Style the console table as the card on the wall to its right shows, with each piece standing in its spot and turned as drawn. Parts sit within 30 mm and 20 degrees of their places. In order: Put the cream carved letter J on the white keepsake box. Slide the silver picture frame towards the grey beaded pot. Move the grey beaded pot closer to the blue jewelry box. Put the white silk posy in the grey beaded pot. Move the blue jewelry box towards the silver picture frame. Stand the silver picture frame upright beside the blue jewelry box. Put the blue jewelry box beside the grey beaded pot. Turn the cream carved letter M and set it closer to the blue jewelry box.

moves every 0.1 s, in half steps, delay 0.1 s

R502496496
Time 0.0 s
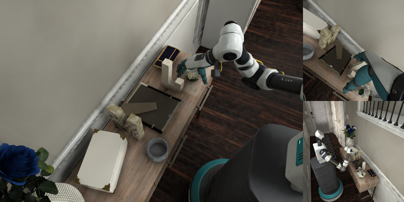C558 R532676386500600500408500539096t515488623i521606624m504606625r487607622l472604602e605686393

Rt500498499i500502499
Rt500492497i500509496m500505498r500503499
Rt498485492i500517490m500512493r500509495l499505497
Rt498481488i500522484m500520486r500516490l499511492
Rt501484487i500517486m500515488r500517488l498518484
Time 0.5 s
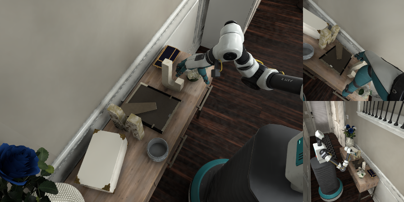C558 R532676386500600500408500539096t514477618i521615620m504614621r487612619l471607601e605686393

Rt503490490i500510490m500510491l499514487
Rt501495495i500505495m500507495r500507493
Rr500506495l499505494
Rt499500500m500502499r500504497l499502497
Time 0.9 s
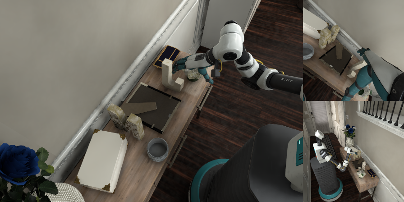C558 R532676386500600500408500539096t516464607i521630608m504629609r487627607l470623586e605686393

R497500497497502501500
R492504494490504502500t500501500i500498501m500499501r500499500l500500501
R486510492481508503500t500501500
R479518489474510504500t500501501m500498501r500498501
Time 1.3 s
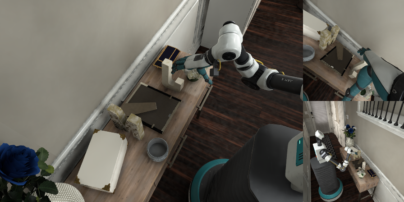C558 R531677386499600495409501541096t515464607i521629608m504630609r487630605l469625584e605686392

R472524488463516506500t500502502m500499500r500498502l501499502
R467528486453520509500t500507505i500497502m500498501r500497503l501499502
R464528487449524509500t500501501i500500501m500499500
R462526486445528507500t500507505i500496503m500497502r500497502l501498502
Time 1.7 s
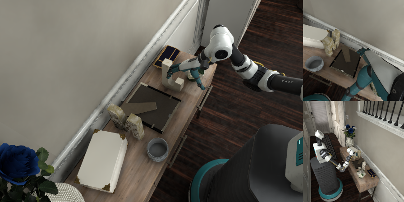C558 R524683383492594466415511551096t515468610i521627609m504628610r487627608l470622587e607688391

R464522487443530506500t500499501i500497503m500497503
R466518488444530505500t500503502i500497502m500499501r500497502l500499501
R469514491444530505500t500510505i500494503m500497501
R470510494444530505500t500501501i500499500m500499500r500498502l500500501
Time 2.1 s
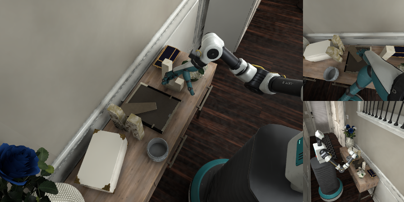C558 R515687379477571434426532559096t515471612i521624612m504625612r487624610l471618591e609691389

R470506498442532504500t500505503i500496502m500498501
R473502502443532502500t500494497i500500501m500498503r500498502l500499501
R476498505444530500500t500499500i500500502
R475496509444530500500i500503499m500501500r500498502l500499501
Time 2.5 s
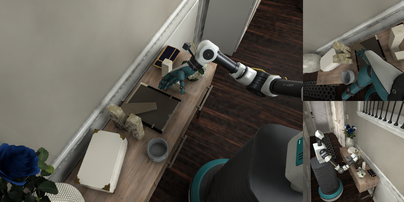C558 R508687379458538417439556556096t515474614i521621614m504623614r487622612l471618592e611693387

R475494513443530502500t500508504i500497501m500499500
R478492517443530502500t500502501i500496503m500496503r500498502l500498501
R483490521442530499500t500503501i500496502m500498501
R484488524442528499500t501513505i500492504m500496502r500498501l500498502
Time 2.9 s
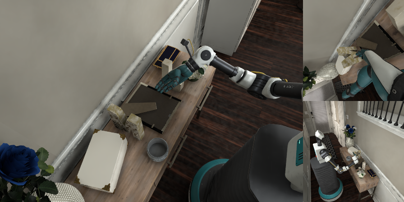C558 R502685383440501420450577539096t515477617i521619616m504621616r488620614l471616593e613696385

R485486526442526499500t500500501i500501500m500501500r500498501
R486486529441526501500t500505502i500497501m500498501r500498501
R489486532441526501500t500492497i500501501m500497503
R490486535441524501500t500500499i500499500m500499500r500498501l500498502
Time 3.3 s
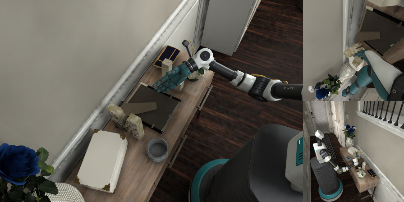C558 R498681391426469441455589511096t515482619i521615617m504619617r488618615l471615595e614698383

R491486537439522500500t500509503i500496502m500498501
R494486541438520502500t500500501i500498502m500497503r500498502l500498502
R496486542438520502500t500502501i500499501m500499501
R497486542438518502500t500512503i500494502m500496501r500498502l500498501
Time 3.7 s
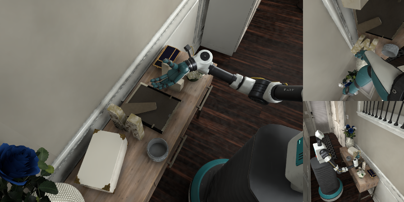C558 R496679400419450468454587481096t515486620i521613619m504617618r488616616l471613596e614699381

R499486543438516504500t500498499i500499500m500499500r500498501
R500488546437516506500t500503501i500497502m500497501r500498501l500498501
R502490546437516506500t500491498i500502501m500498503
R505490545439514507500t500504501i501500500m500500501r500498501l500499501
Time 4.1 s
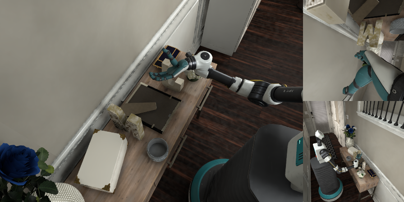C558 R496676413419442510446565447096t515487621i521611621m504614620r488614618l472610598e613701379

R506490544438512509500t500514503i500494501m500497501
R506492544438510509500t500502501i500497501m500499500r500498501l500499501
R506494544435508510500t500503501i500496502m500498500
R506494542436506512500t500493498i500505498m500501500r500498501l500498501
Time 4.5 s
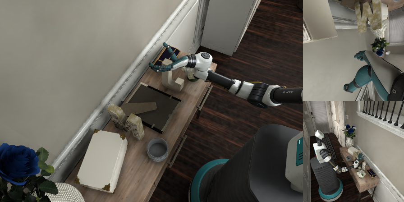C558 R497675425425450542438532428096t515492623i521608622m504611621r488612619l472609599e612702377

R505496539438506513500t500506501i500499500m500498501l500498501
R506496537438506513500t500497500i500502500m500501500r500498501l500498502
R506498537437504515500t500508502i500495502m500498500
R506498537437504515500t500494499i500499501m500498502r500498501l500498502
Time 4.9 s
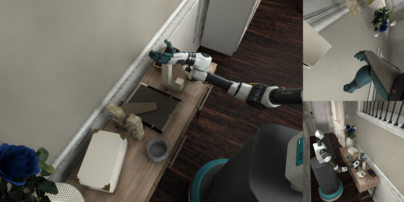C558 R498676435431469565435489425096t515491623i521609622m504611622r488610620l471607600e611702376

R504502536437504515500t500496500i500498502r500498501
R504506536438504513500t500495500r500497501l500498502
R506520542440512508500t500500501i500497502m500496502r500496501l501497502
R509538551443520496500t500504502i500495502m500495502r500496501l501497502
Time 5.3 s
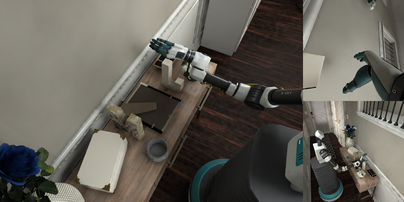C558 R499679445435496576436450442096t515488623i521607624m504609624r488607621l472604602e609702375

R516560554452528480500t500504501r500494500
R527578555462536467500t500504501i500495501m500495501l500497501
R536584550463538463500t500506501m500495500r500496500l500497502
R541578541457534467500i500496500m500495500r500495500
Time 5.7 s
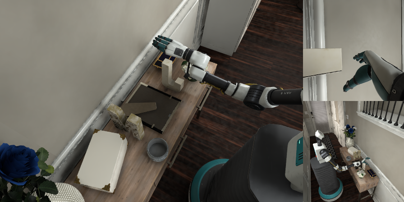C558 R504696457455533583418447477094t515492624i521600626m504603626r488600621l472600604e608702375

R531560530449528481500t500503500i500497500m500496500r500495500l500497502
R514538519444520498500t500502500i500497500m500496500r500495500l500497502
R500522511440514509500t500507500i500497500m500496500r499495500
R491514505438510513500i500497499m500496499r499495500l500497501
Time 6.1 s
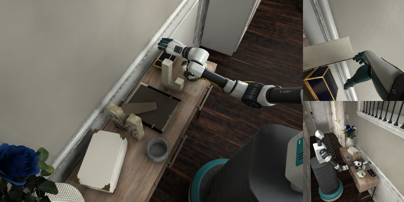C558 R510710463473567569413453512084t515498626i521596626m504597626r488595622l472597606e605700376

R487510499437508515500t500493499i500497500m500495500r500496500l500498501
R485508494439506516500t500490499i500496500m500495500
R490502494454502511500t500505500m500499500l500497502
R497496497479500504500t501524500i500491501m500497500
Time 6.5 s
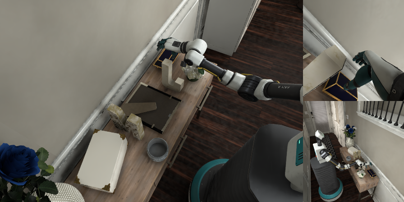C558 R506714462467588535419455538083t515494625i521592626m504591625r488590622l472595607e601694382

Rt500509500i500499500m500498500
Rt500508501i500492500m500494500
Rt499493499i500503499m500499500
hold
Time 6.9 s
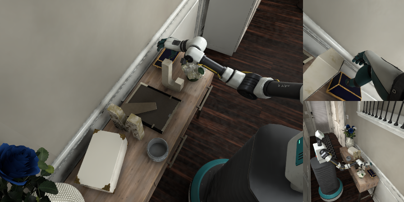C558 R506714461466589530420456540062t515509626i521585626m504588625r488590622l472592608e600692384

Rt500495499m500502500
R502494496
hold
hold
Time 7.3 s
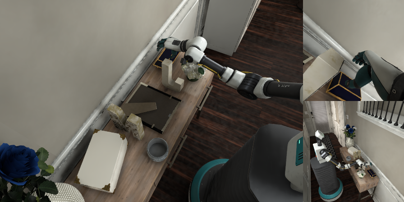C558 R506713461466589530420456540070t515504625i521589625m504589625r488590622l472592608e600692384

hold
R499498491474500504500t500502500i500498500m500499500r500499500l500499500
R495500485447500508500t500507500i500496500m500498500
R498496484435498510500t500501500i500499500m500499500l500499501
R504492480435496510500t500499500l501498501
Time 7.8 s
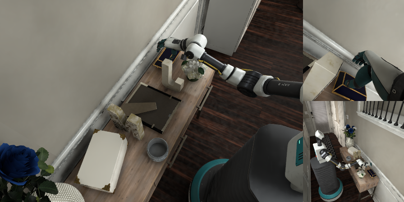C558 R506714459464592513421462548067t515506625i521588625m504588625r488589622l472591608e599689386

R512484477434494507500m500501500
R519476475436492508500l500501500
R525468476440490509500
R531464478444490509500
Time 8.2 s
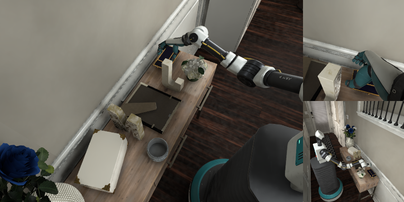C558 R507713454459587472421481558067t515506625i521588625m504588625r488589622l473589609e599680395

R533462483452490510500
R530464486463492511500
R522470490473494508500
R515478491482496506500
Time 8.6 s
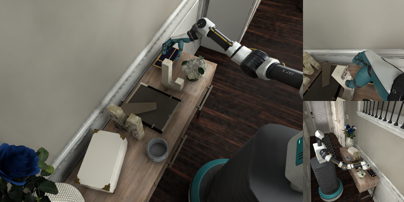C558 R513704449456564437417498556068t515506625i521588625m504589625r488589622l472591609e602673401

R509486493492498503500
hold
R502496494500500500500
hold
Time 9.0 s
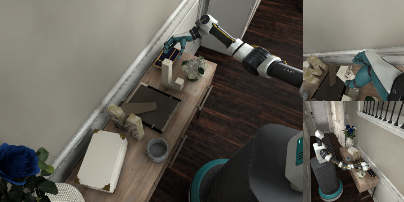C558 R515701448455558431416500554068t515506625i521588625m504589625r488589622l472591609e603672402

R500498494
R494506484
R486518470
R477528456
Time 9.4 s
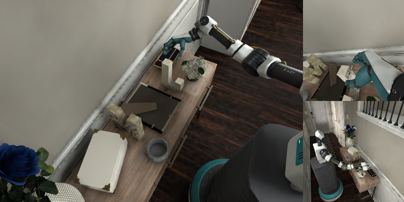C558 R514703446455557431416500554068t515506625i521588625m504589625r488589622l472591609e603673401

R473532452
R475530455
R481522464
R491510479
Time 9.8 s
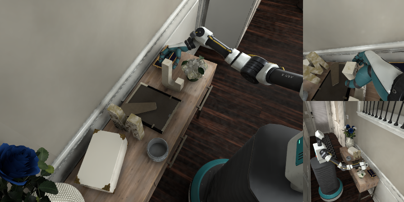C558 R509710438456557431416500554068t515506625i521588625m504589625r488589622l472591609e603680397

hold
hold
Rt500505500i500494500m500494500r500494500l500495501
Rt500511500i500488500m500488500r500488500l500488501
Ri500488500m500488500r500488500l500489500
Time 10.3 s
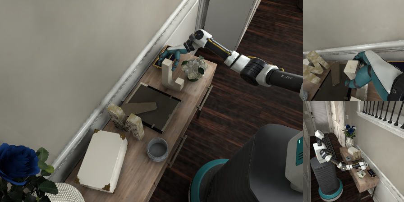C558 R507712436455557431416500554067t515506625i521588625m504589625r488589622l472591609e603681395

Rt500510500i500488500m500488500r500488500
Rt500510500i500488500m500488500r500488500l500493499
Rt500510500i500498500m500489500r500489500l500489500
R502496496t501506498i500498499m500500499r500499500l500493500
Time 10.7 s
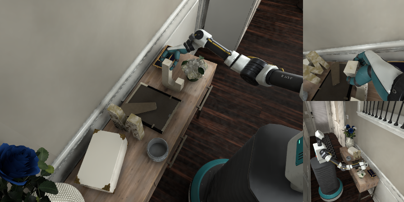C558 R507712436455557431416500554041t515517625i521573626m504573626r488573622l472578609e603681395

Rt502524494i500492498m500499498r500497499
Rt503537488i500483496m500495497r500496499
Rt503538487i500481495m500491497r500494498
Rt503539486i499477493m500487496l500498500
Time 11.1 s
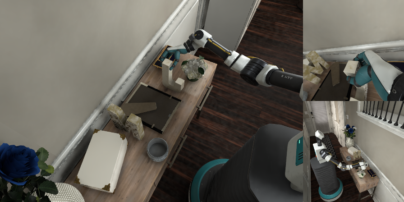C558 R507712436455558431416500554039t516519624i521573625m504573625r487572622l472570609e603681395

Rr501493498l500497500
Rr501494498
hold
hold
